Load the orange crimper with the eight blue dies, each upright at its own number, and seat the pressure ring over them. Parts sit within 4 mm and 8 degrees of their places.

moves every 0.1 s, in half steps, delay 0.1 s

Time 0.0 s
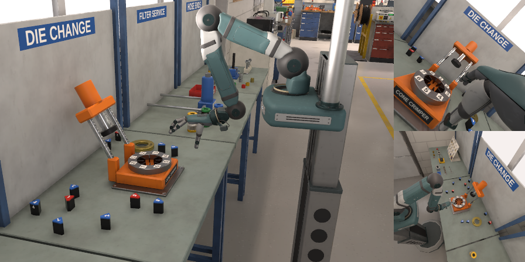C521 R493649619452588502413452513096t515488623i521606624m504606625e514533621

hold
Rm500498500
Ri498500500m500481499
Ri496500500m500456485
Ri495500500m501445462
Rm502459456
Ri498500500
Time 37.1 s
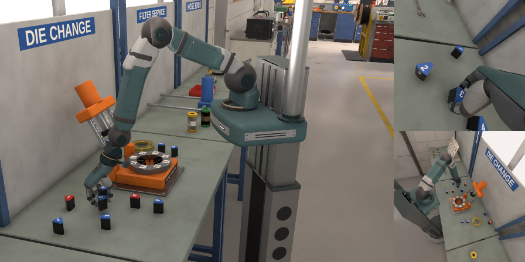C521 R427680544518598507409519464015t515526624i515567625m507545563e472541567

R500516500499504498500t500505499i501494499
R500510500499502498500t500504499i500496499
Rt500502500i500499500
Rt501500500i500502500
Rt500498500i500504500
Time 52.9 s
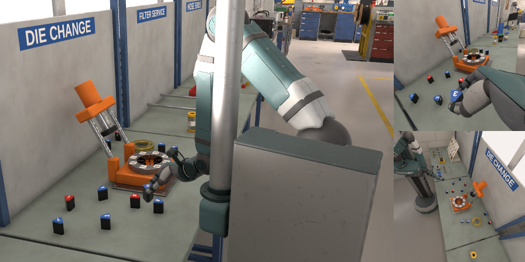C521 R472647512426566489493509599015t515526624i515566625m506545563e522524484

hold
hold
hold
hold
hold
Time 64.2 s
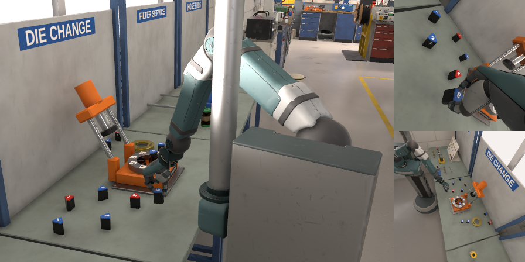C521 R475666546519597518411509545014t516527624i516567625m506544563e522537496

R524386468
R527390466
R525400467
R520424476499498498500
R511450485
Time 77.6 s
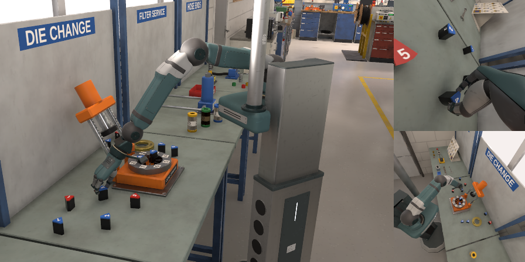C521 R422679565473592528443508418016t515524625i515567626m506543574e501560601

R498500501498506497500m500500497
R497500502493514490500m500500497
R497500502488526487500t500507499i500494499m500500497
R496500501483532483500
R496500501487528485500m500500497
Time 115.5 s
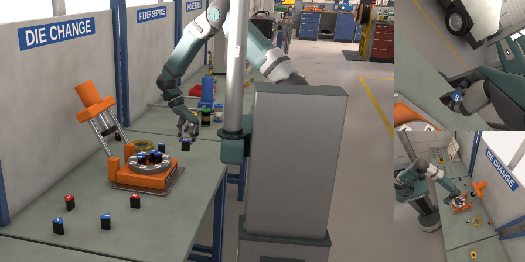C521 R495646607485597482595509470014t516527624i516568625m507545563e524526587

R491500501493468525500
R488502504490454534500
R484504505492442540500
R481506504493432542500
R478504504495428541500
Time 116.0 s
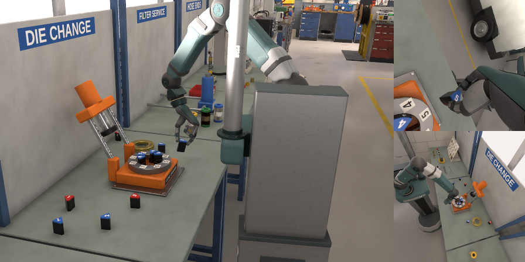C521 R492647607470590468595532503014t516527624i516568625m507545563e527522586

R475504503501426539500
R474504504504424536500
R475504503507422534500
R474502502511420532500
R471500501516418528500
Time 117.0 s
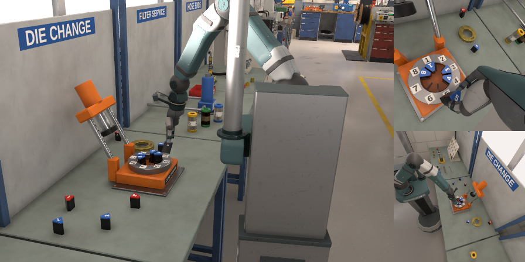C521 R478649608497586448481550584014t516527624i516568625m507545563e530518582

R471500491538416515500
R472500488541418512500
R473500487541420509500
R476500488543428508500
R481502487539438506500
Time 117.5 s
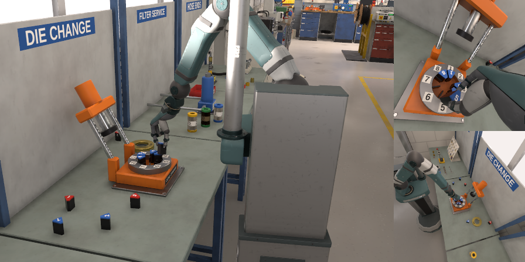C521 R471650607513598487419518555014t516527624i516568625m507545563e528517578

R487502489531454505500
R493502493521470502500
R495500496510486500500
hold
hold
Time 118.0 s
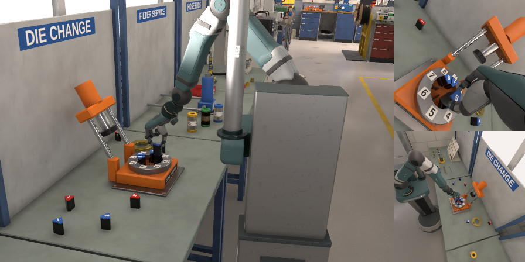C521 R467651607509598516403505524014t516527624i516568625m507545563e526518576

hold
R503504500500498500500
R504512499502498499500
R504522499502498499500
R503526500
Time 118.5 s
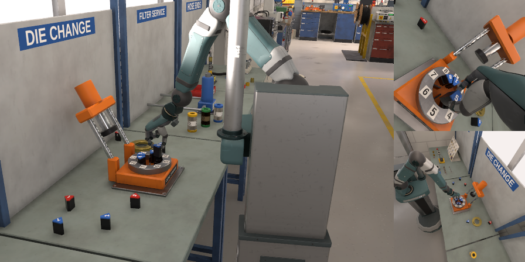C521 R468653606510598517403506522014t516527624i516568625m507545563e525519577

R503526500
R501522502501498502500
R500520500
R500518500500500500500
R500518500
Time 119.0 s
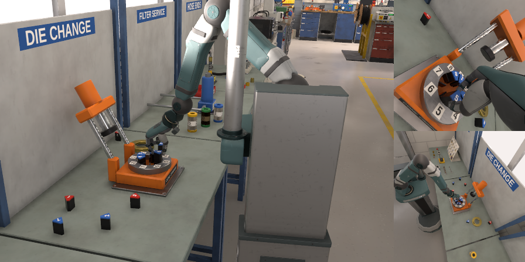C521 R468660607509598518402505521014t516527624i516568625m507545563e521524579

R500520500
R502516499
R502512499
Rt500516495i502482494
hold
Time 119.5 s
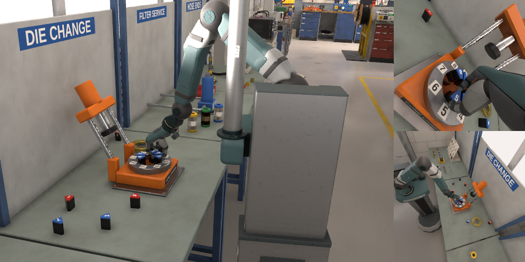C521 R468664607510598518403506522014t516527624i516568625m507545563e518527580

hold
Rt500513497i502487497
R500500500t500505499i501496499
Rt500499500i500501500
Rt501497500i500503500
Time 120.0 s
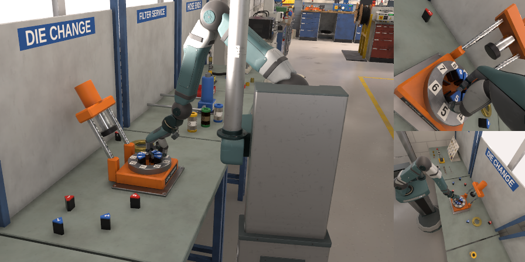C521 R468664607510598518403506522015t515527624i515568625m507545563e518527581

Rt501495500i500504500
hold
Rt500496500m500500501
Rm500499505
Rt499494500i500505500m500498507
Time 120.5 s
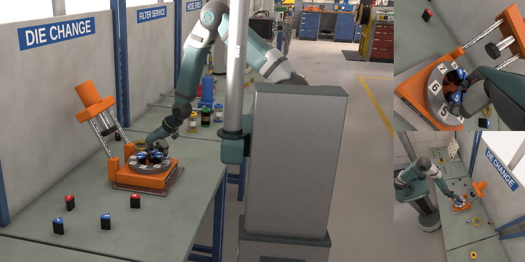C521 R468664607510598518403506522023t516521624i515573625m507545563e518527581

R502494499t499489500i500511500m500498508
R500486500m500500506
R501472504497504500500m500501504
R500462510493512500500
R500466524484528502500
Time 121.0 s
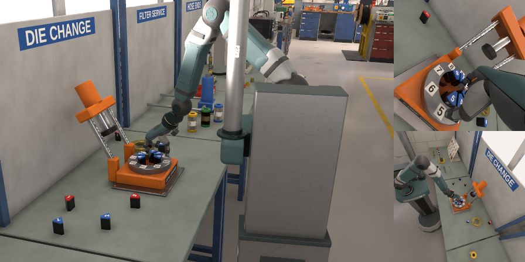C521 R468660607510598516403506524038t515510624i515583625m507543573e520525580

R499476540475546506500m500500501
R498492556466564507500
R499506567460576507500
R503512572459584508500
R504514571461586508500
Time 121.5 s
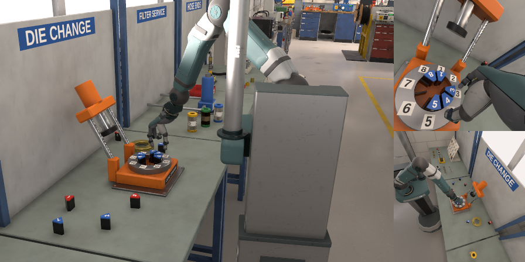C521 R467657619504598483429515569039t515510624i515584625m507543574e524524585

R506514570464586509500
R508514569467584509500
R506516567469584508500
R505516565469586508500
R507516564470586507500
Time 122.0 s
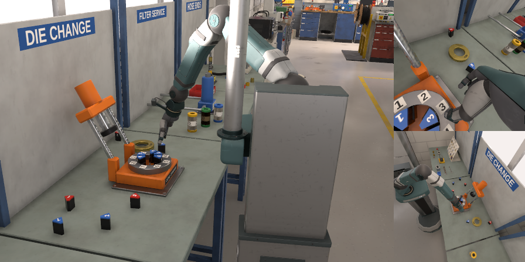C521 R467661636471587460496541591039t515510624i515584625m507543574e525532595

R509514563472586506500
R507514561472586503500
R505516561474586502500
R502514558478584501500
R502514558480586500500
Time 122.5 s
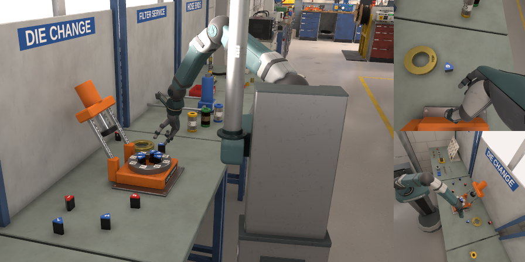C521 R467665653441577476557561554039t515510624i515584625m507543574e525541603

R499512557480586497500
R498512556482584496500
R496512552486578495500
R496510545488568494500
R496508532491550494500
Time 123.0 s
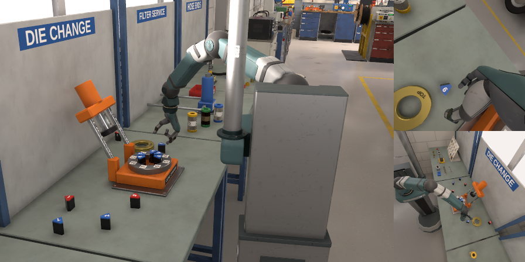C521 R466668669438578512577563490039t515510624i515584625m507543574e523554609

R498504521495532496500
R500502510499516498500
R500500503
hold
hold
R500510500
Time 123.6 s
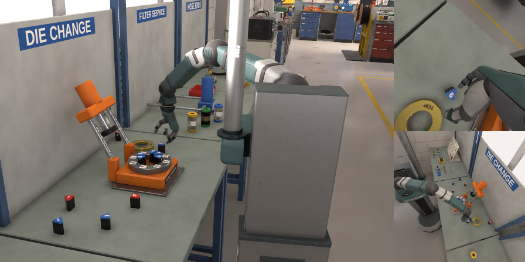C521 R466669674444580521575560471039t515510624i515584625m507543574e522562611

R500522500
R500538500
R500548500
R502546499
R502536499t500505500i500495500
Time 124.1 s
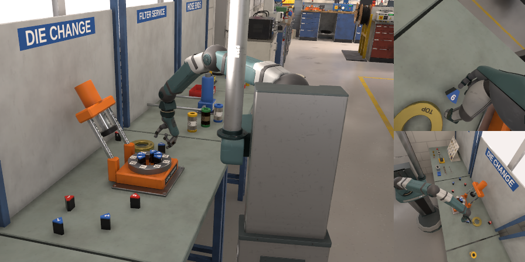C521 R466677674444580521575560471039t515510624i515584625m507543574e521568612

R500524500
R500514500501502502500t500505500i500495500
Rt500504500i500495500
R500502500500500500500t500503500i500496500
Rt500503500i500496500
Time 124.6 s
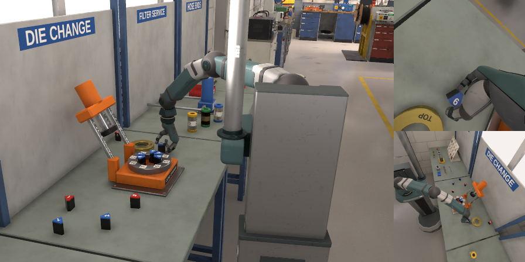C521 R466682673444580522574561471030t515515624i515577625m507543574e521573612

Rt500504500i500496500
Rt500504500i500501500
Rt500504500i500496500
Rt501513498i501487498m500500497
Rt502521495i503478494
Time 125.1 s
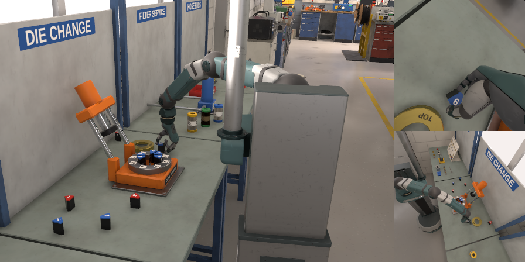C521 R466683674444580522574560471026t515518624i515574625m507543574e521573612

Rt502523495i503479494m500500497
Rt501521495i502480494m500500497
R500496500i502481494m500500497
R502492499500498500500i502480494m500500497
R501486502501490502500m500500497
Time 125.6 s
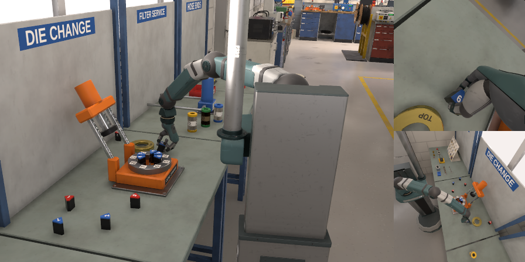C521 R466683674444580522574560471015t515525624i515567624m507544569e521573612

R502482503504478502500i504479493m500500497
R502482503506460505500
R504486505509444506500m500500497
R504492505512430503500
R501496509515422504500
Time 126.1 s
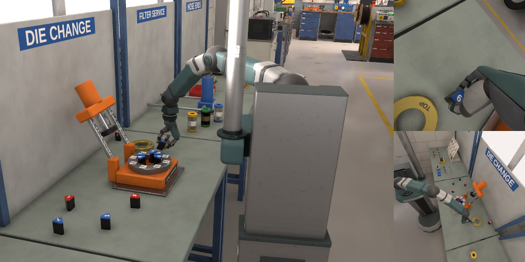C521 R466679674437577508577563496015t515526624i516567625m507544565e522567613

R501498509517418503500m500501499
R499500506520418500500
R496498505522418499500
R496496505522416496500
R495496504523416494500
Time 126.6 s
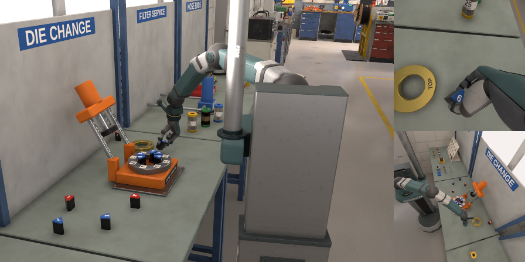C521 R466679674444579474554559560015t515526624i516567625m507544563e525566614

R494498502524418492500
R491498501526416491500
R492496499529416489500
R493496497531416488500
R492496496529418486500t503519494
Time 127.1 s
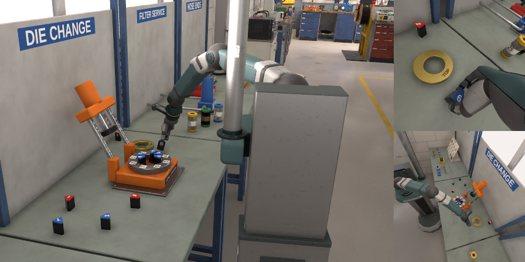C521 R465679675479590462495538592015t515526624i516567625m507545563e525566614

R491496494529424486500
R493498493528434487500
R495498494520452490500
R498498497513470493500
R499498498505484496500
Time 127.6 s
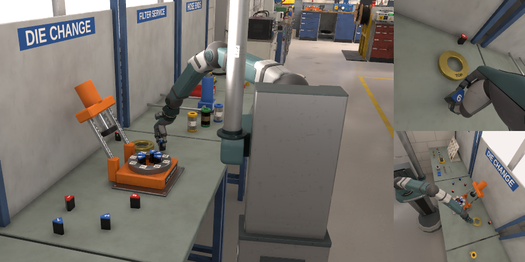C521 R465679674509598482441520578015t515526624i516567625m507545563e523564613

hold
R502498499500500500500
hold
R500498500
R500500500t503516496i502481495
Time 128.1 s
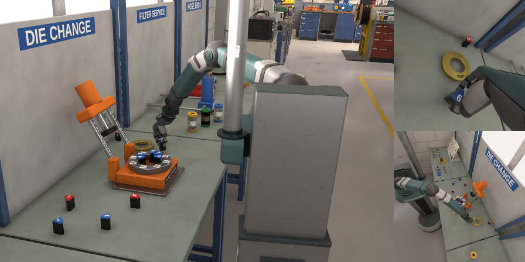C521 R465679674512598486436519574015t515526624i516567625m507545563e523563612

R500504500499500498500t502512497i501485496
R503508500497502500500t502509498i501488497
R504514502496502498500t501507499i501490498
R502518503496502498500t500506499i501492498
R501514502t500505499i501493498
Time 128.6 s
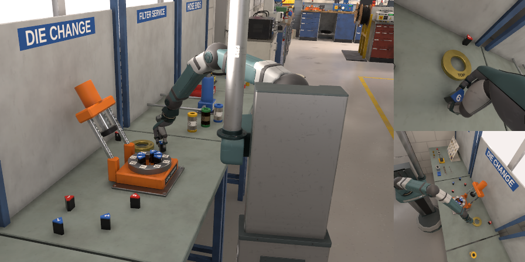C521 R465681674513598484437521575016t517525624i516568625m507545563e523566613

R500508500t500504499i500496499
R502508499t500502499i500499500
Rt500501500i500502501
Rt500499500i500504501
Rt500497500i500506500
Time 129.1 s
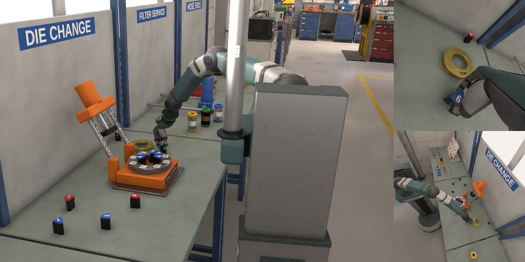C521 R465683674514598483437522575018t516522624i516567625m507545563e523568613

Rt500495500i500508500m500499505
Rt500497500i500505500m500500506
Rt499498500m500500507
R500498500t499500500m499500506
R500494500501500502500m499499505
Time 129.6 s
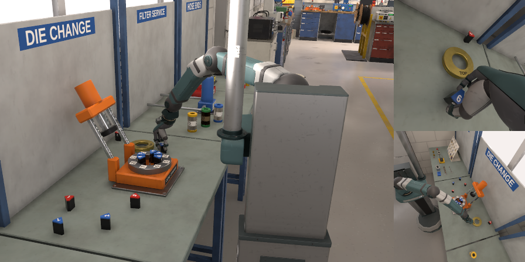C521 R465684674514598483438522575026t516518624i516575625m507544569e523569613

R502490499505500504500
R502486496510498507500m500500502
R502482496514498509500
R500482497511498509500
R500488497507498507500
